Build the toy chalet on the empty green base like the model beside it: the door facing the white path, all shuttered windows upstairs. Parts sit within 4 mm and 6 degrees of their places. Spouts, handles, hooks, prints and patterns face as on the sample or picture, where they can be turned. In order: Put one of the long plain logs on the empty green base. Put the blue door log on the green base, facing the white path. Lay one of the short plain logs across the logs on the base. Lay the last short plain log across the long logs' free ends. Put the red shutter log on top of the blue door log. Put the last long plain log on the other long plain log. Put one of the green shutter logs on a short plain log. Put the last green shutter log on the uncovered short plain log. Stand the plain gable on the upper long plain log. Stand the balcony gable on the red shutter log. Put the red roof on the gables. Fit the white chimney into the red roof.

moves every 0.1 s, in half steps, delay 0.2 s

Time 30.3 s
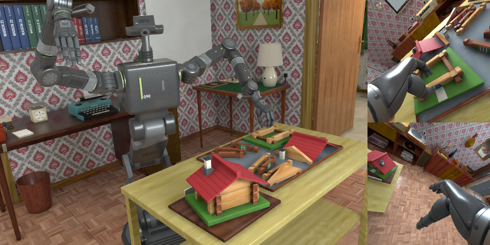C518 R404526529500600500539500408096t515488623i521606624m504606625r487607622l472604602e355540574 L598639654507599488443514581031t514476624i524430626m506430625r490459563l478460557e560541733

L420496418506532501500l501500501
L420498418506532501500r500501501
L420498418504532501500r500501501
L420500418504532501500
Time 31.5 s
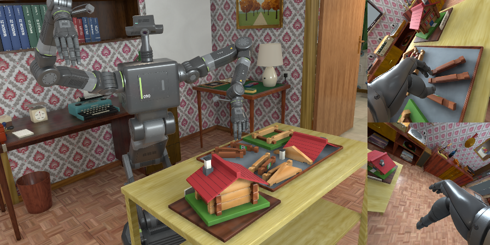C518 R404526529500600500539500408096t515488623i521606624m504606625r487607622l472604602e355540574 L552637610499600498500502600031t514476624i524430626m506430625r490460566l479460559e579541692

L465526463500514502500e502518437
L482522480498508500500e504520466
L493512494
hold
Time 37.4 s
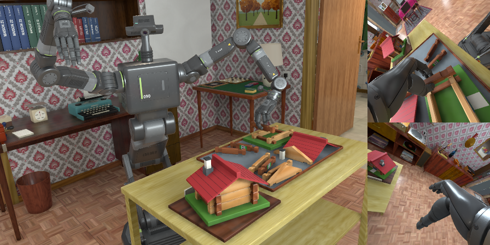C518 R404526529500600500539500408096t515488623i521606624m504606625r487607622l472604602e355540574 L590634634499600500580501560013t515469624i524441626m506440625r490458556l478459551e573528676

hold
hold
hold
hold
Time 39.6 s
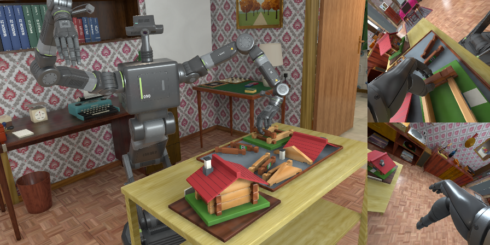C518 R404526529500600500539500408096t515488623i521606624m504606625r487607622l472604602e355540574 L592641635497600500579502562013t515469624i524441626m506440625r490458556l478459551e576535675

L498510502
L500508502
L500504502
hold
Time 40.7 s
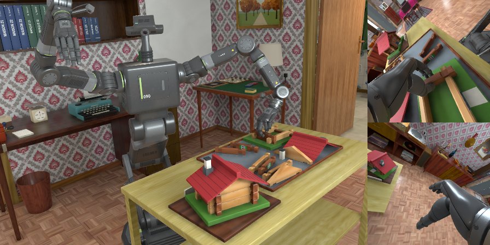C518 R404526529500600500539500408096t515488623i521606624m504606625r487607622l472604602e355540574 L592645635497600500579502562014t515469624i524441626m507440625r490458556l478459551e577537675

Lt500502500i500498500m500498500
Lt500506500i500492500m500494500r500501502l500501501
Li499491500m500493500r500501504l500501504
L500494500t501503500l500501503
L500484500r500501506l501501505
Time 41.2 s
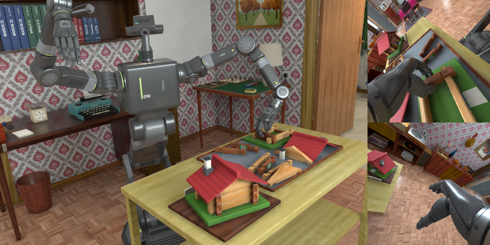C518 R404526529500600500539500408096t515488623i521606624m504606625r487607622l472604602e355540574 L592645635497600500579502562025t514475624i524434626m507434625r490458557l478459551e577537675

L498470500l501500503
L490454498500496500500r500501505l500499503
L476444488500492500500i500501500r500500502l500500502
L448450474500482500500r500500502
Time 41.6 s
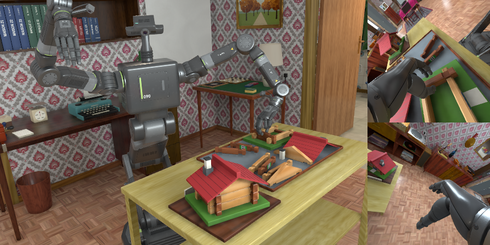C518 R404526529500600500539500408096t515488623i521606624m504606625r487607622l472604602e355540574 L592641635497600500578502562031t515476624i524430626m507430625r490460564l478460557e577535676

L423466460500474498500l501501502
L406482452500468498500e468450497
L403492449500466498500e475464494
L403500449500466500500e485480501
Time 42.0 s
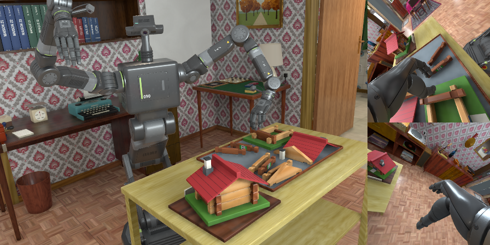C518 R404526529500600500539500408096t515488623i521606624m504606625r487607622l472604602e355540574 L580632628498600500569502573031t515476624i524431626m507430625r490460566l479461559e571524678

L405504450500468500500e498496508
L408518453500468498500
L417530457500470498500
L434540465500476500500
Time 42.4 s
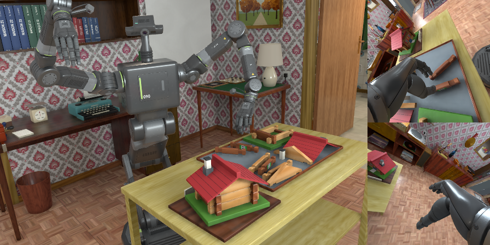C518 R404526529500600500539500408096t515488623i521606624m504606625r487607622l472604602e355540574 L560633618499600500549501587031t515476624i524431626m507430625r490460566l479461560e567519677

L453544473498484500500
L474540486498490500500
L489530495
L498514498
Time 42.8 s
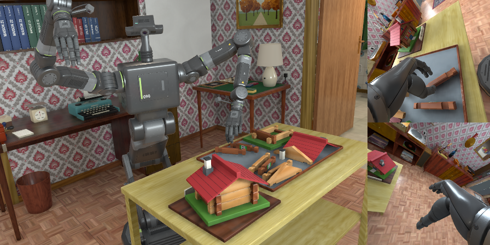C518 R404526529500600500539500408096t515488623i521606624m504606625r487607622l472604602e355540574 L547641611499600501536500593031t515476624i524431626m507430625r490460566l479461560e575531678

hold
L500498500
hold
L500502502
L500514500
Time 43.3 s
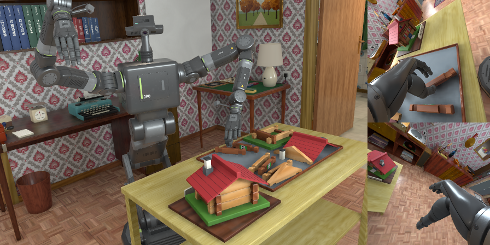C518 R404526529500600500539500408096t515488623i521606624m504606625r487607622l472604602e355540574 L546644610499600500534500594031t515476624i524431626m507430625r490460566l479461560e578538679

L498526500500498498500
L498534500
L500534500
L502526500
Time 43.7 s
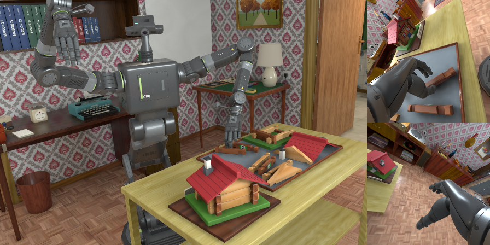C518 R404526529500600500539500408096t515488623i521606624m504606625r487607622l472604602e355540574 L546647610500600500534500594031t515476624i524431626m507430625r490460566l479461560e579542680

L500516500
L498506502
hold
hold
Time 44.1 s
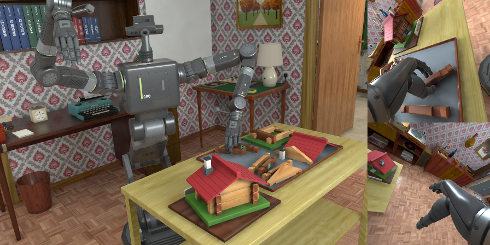C518 R404526529500600500539500408096t515488623i521606624m504606625r487607622l472604602e355540574 L546653610500600500534500594031t515476624i524431626m507430625r490460566l479461560e581548680

L500498500i500501500
Lt500495500i500506500m500505500
hold
Li500506500m500505500
Lt500496500i500506500m500505500
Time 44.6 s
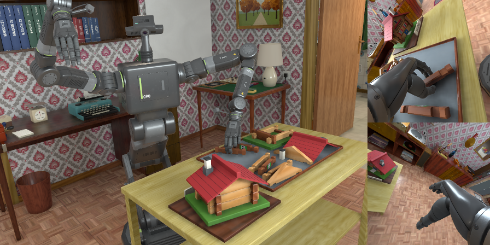C518 R404526529500600500539500408096t515488623i521606624m504606625r487607622l472604602e355540574 L546653610500600500534500594028t515475624i524432626m507431625r490460566l479461560e581549680

Lt500496500i500506500m500505500
Lt500496500i500507500m500505500
Lt500501500i500501499m500505500
Lt500496499i499503499m500501499
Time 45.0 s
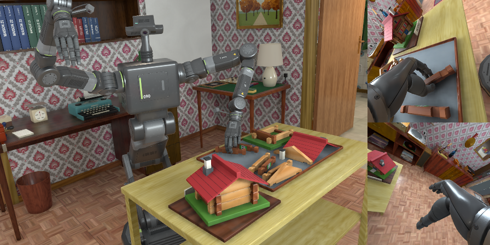C518 R404526529500600500539500408096t515488623i521606624m504606625r487607622l472604602e355540574 L546653610500600500534500594016t515470624i524440626m507438625r490460566l479461560e581549680

Lt501490497i499505498m499502498r500500498l500500499
Lt501484496i499508498m499504498r500500497l500500497
L500490500t501484495i499508497m500506497
L500476500i498509497r500500497l501500497
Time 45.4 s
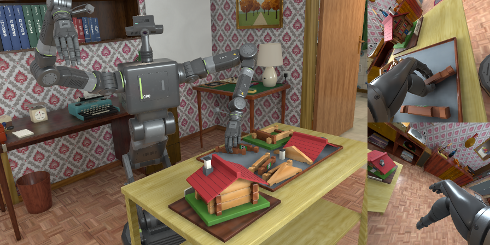C518 R404526529500600500539500408096t515488623i521606624m504606625r487607622l472604602e355540574 L546653610500600500534500594015t515470624i524441626m506440625r490460566l479461559e581549680

L500456500m500507497r500500497
L500436502t502486496l501499498
L514422509500506500500r499500497l500500498
L539420525500510500500
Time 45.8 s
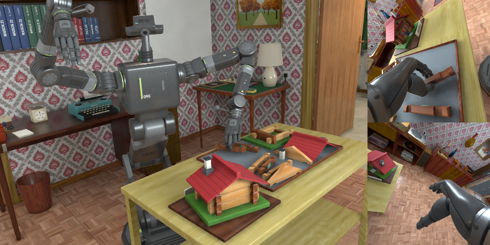C518 R404526529500600500539500408096t515488623i521606624m504606625r487607622l472604602e355540574 L546649610500600500534500594013t515469624i524442626m507440625r491460562l479461556e580544680

L567432540500514500500r500499497l500500498
L583450551500518500500
L592470557502522500500
L597486561502522500500t502485496r499499498l500499499
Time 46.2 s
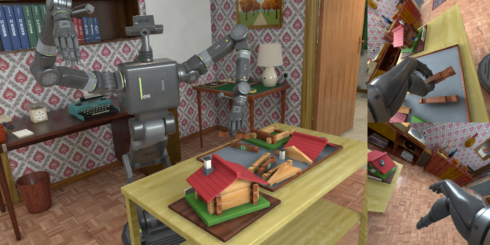C518 R403526529500600500539500408096t515488623i521606624m504606625r487607622l472604602e355540574 L553633615500600499539501592013t515469624i524442626m507440625r490460559l479460553e570522680

L597496561502522500500
L597498559502522500500
L596500558502524498500r500498499l500499499
L595502560500524498500
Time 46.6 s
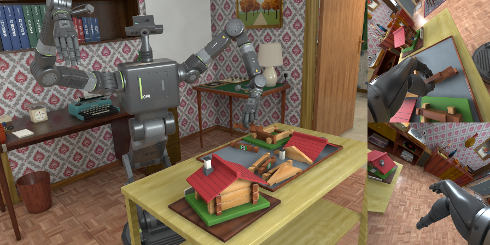C518 R404526529500600500539500408096t515488623i521606624m504606625r487607622l472604602e355540574 L570629625500600499551501586013t515469624i524442626m507440625r490459557l479459552e566517680

L593502560500522500500
L594504558500522500500
L594508558502522500500
L592512557502522500500
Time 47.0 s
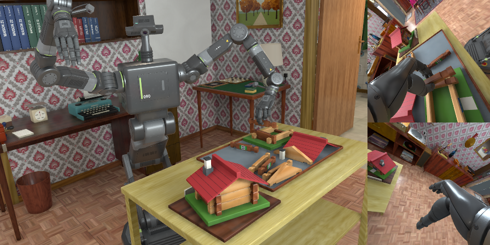C518 R404526529500600500539500408096t515488623i521606624m504606625r487607622l472604602e355540574 L590629637500600499565500576013t515469624i524442626m507440625r490457556l478458551e571523682

L585516552500520498500e531568497
L574520543500516498500
L552522532500512498500
L532522522
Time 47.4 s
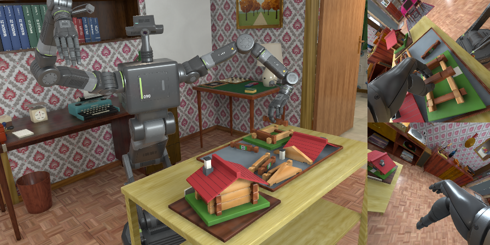C518 R404526529500600500539500408096t515488623i521606624m504606625r487607622l472604602e355540574 L612632651500600500577500564013t515469624i524442626m507440625r490457556l478458551e577537683

L514514509500504498500
L503504503
hold
hold
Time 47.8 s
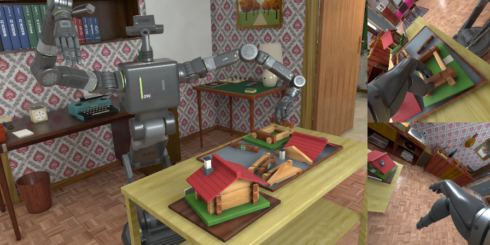C518 R404526529500600500539500408096t515488623i521606624m504606625r487607622l472604602e355540574 L620637656500600500581500559013t515469624i524442626m507440625r490457556l478458551e581547682

hold
hold
L498498498500498500500
L499502496500496502500
L497506493500492502500
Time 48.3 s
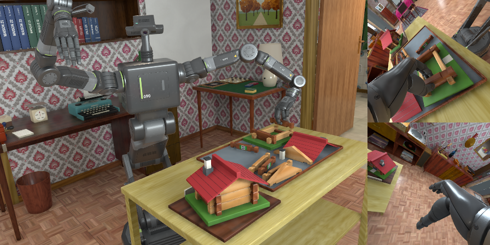C518 R404526529500600500539500408096t515488623i521606624m504606625r487607622l472604602e355540574 L620637656500600500581500559013t515469624i524442626m507440625r490457556l478458551e581547682

L497508495
L498508498500496502500
L498510500
L498510500500498500500
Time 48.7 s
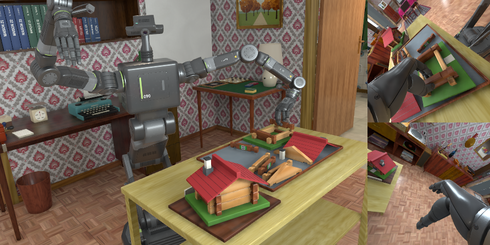C518 R404526529500600500539500408096t515488623i521606624m504606625r487607622l472604602e355540574 L620639655499600500579501562013t515469624i524442626m507440625r490457556l478458551e581548682

L498510500
L498508500
L498508500t503485495m499506498
L498508500
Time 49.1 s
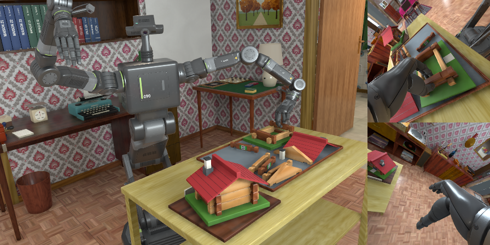C518 R404526529500600500539500408096t515488623i521606624m504606625r487607622l472604602e355540574 L620641655499600500578501563013t515469624i524442626m507440625r490457556l478458551e582550682

L500510500
L500510500
L498508502
hold
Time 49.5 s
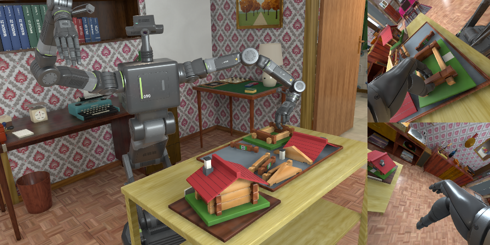C518 R404526529500600500539500408096t515488623i521606624m504606625r487607622l472604602e355540574 L620644655499600500578501563013t515469624i524441626m506440625r490457556l478458551e582552681

hold
L498498500t501492498i499505499m500503499
Lt500499500i500501500m500501500
Lt500501500i500499500m500499500
Lt500501500i500498500m500498500
Lt500501500i500498500m500497500
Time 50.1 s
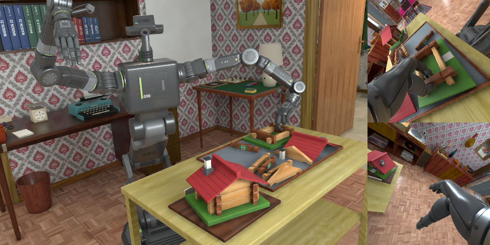C518 R404526529500600500539500408096t515488623i521606624m504606625r487607622l472604602e355540574 L620644655499600500578501563016t515471625i524441626m506440626r490457556l478458551e582553681

Lt500502500i500497500m500497500
Lt500507500i500490499m500492500r500501502l500501501
L498494500t500506500i500491499r500502506l501502505
L498484500t500502500r500501504l500501504
L498470500r500503504l501502504
